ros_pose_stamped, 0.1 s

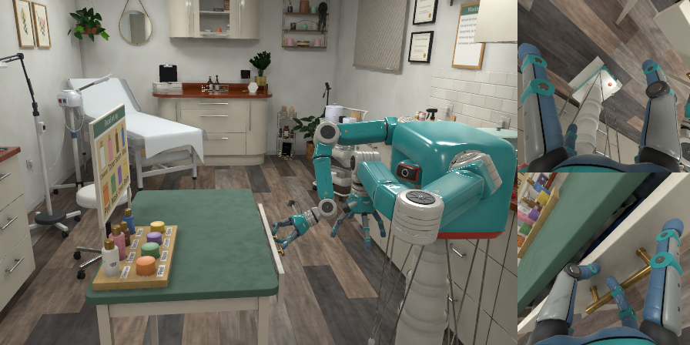R 548 -62 774, 87 14 -48, -47 -7 -88, 15, tips 0 -15 124, 92 0 112, 0 14 123, -96 0 109. L 318 214 923, 0 -1 -100, 100 7 0, 126, tips 0 73 123, 95 0 109, 0 -73 123, -97 0 108. Base. Camera 583 1290 1426, 2 -96 -29, -100 -3 2
right_pose: {position: {x: 0.5478, y: -0.0624, z: 0.7735}, orientation: {x: -0.651, y: 0.560, z: -0.331, w: 0.391}}
right_gripper: {position: 0.0151}
right_thumb: {thumb_x: 0.0000, thumb_y: -0.0148, thumb_z: 0.1236}
right_index: {index_x: 0.0923, index_y: 0.0000, index_z: 0.1120}
right_middle: {middle_x: 0.0000, middle_y: 0.0136, middle_z: 0.1233}
right_ring: {ring_x: -0.0959, ring_y: 0.0000, ring_z: 0.1089}
left_pose: {position: {x: 0.3176, y: 0.2136, z: 0.9234}, orientation: {x: 0.681, y: 0.732, z: -0.002, w: 0.002}}
left_gripper: {position: 0.1261}
left_thumb: {thumb_x: 0.0000, thumb_y: 0.0726, thumb_z: 0.1232}
left_index: {index_x: 0.0953, index_y: 0.0000, index_z: 0.1094}
left_middle: {middle_x: 0.0000, middle_y: -0.0729, middle_z: 0.1231}
left_ring: {ring_x: -0.0967, ring_y: 0.0000, ring_z: 0.1082}
base: {forward: 0.0000, left: 0.0000, turn_left: 0.000}

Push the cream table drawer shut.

right_pose: {position: {x: 0.5589, y: -0.0605, z: 0.7731}, orientation: {x: -0.651, y: 0.560, z: -0.331, w: 0.391}}
right_gripper: {position: 0.0186}
right_thumb: {thumb_x: 0.0000, thumb_y: -0.0180, thumb_z: 0.1249}
right_index: {index_x: 0.0960, index_y: 0.0000, index_z: 0.1082}
right_middle: {middle_x: 0.0000, middle_y: 0.0135, middle_z: 0.1233}
right_ring: {ring_x: -0.0965, ring_y: 0.0000, ring_z: 0.1086}
left_pose: {position: {x: 0.3178, y: 0.2137, z: 0.9231}, orientation: {x: 0.682, y: 0.732, z: -0.002, w: 0.002}}
left_thumb: {thumb_x: 0.0000, thumb_y: 0.0725, thumb_z: 0.1237}
left_index: {index_x: 0.0967, index_y: 0.0000, index_z: 0.1082}
left_middle: {middle_x: 0.0000, middle_y: -0.0728, middle_z: 0.1231}
left_ring: {ring_x: -0.0966, ring_y: 0.0000, ring_z: 0.1083}
